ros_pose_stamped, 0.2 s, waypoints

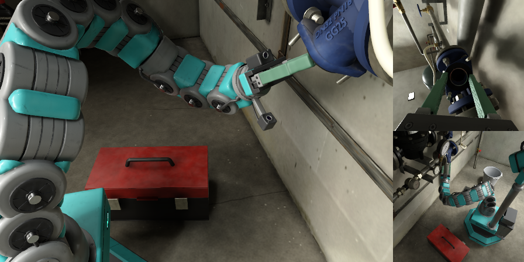R 533 5 733, 33 -73 60, 91 42 1, 48. Camera 292 -358 926, 13 77 -62, 98 -20 -4
pose: {position: {x: 0.5327, y: 0.0051, z: 0.7333}, orientation: {x: 0.245, y: 0.373, z: -0.482, w: 0.754}}
gripper: {position: 0.0478}

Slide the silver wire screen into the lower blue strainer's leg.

pose: {position: {x: 0.5291, y: 0.0129, z: 0.7218}, orientation: {x: 0.245, y: 0.373, z: -0.481, w: 0.754}}
